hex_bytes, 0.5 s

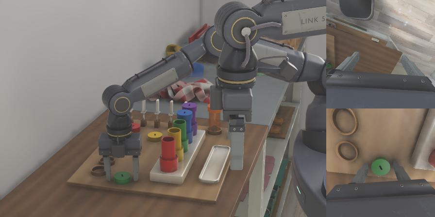R -130 729 1319, 0 100 0, 100 0 -7, 64. L 119 433 879, 0 100 0, -7 0 -100, 110. Base. Camera 758, -1 37 93, 100 2 0

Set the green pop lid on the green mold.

8047F87FF800800800A08800800800800800800000800800800
